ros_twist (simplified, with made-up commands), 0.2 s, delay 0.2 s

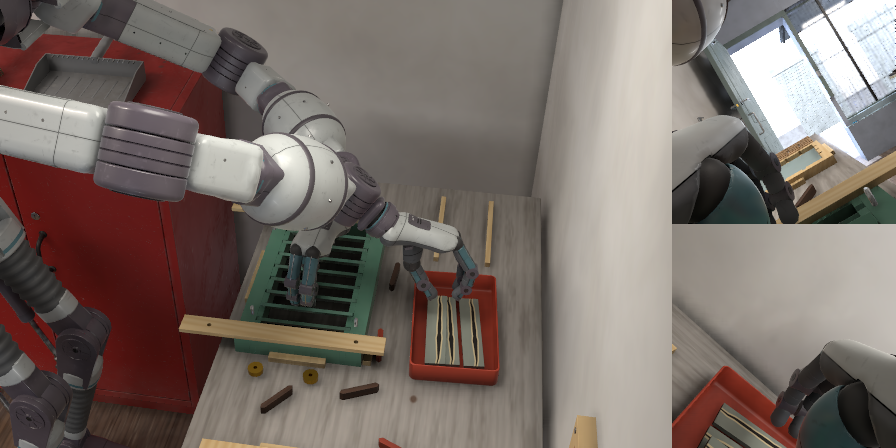R 886 16 86, 28 -12 -95, 95 15 26, 25, tips 21 35 153, 33 81 154, 9 81 154. L 646 -67 74, -4 -59 -81, -4 81 -59, 38, tips 14 5 153, 30 -54 143, 7 -53 138. Base. Camera 986 -1156 1167, -19 76 -63, 97 24 -1

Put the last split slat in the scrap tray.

right_twist: {linear: {x: -0.011, y: -0.007, z: 0.017}, angular: {x: 0.00, y: 0.02, z: 0.05}}
right_gripper: {position: 0.026}
right_thumb: {thumb_x: 0.000, thumb_y: 0.000, thumb_z: 0.000}
right_index: {index_x: 0.000, index_y: 0.000, index_z: 0.000}
right_middle: {middle_x: 0.000, middle_y: 0.000, middle_z: 0.000}
left_twist: {linear: {x: -0.001, y: 0.005, z: 0.022}, angular: {x: 0.00, y: 0.00, z: 0.00}}
left_gripper: {position: 0.042}
left_thumb: {thumb_x: 0.000, thumb_y: 0.000, thumb_z: 0.000}
left_index: {index_x: 0.000, index_y: 0.000, index_z: 0.000}
left_middle: {middle_x: 0.000, middle_y: 0.000, middle_z: 0.000}
cmd_vel: {linear: {x: 0.000, y: 0.000}, angular: {z: 0.00}}
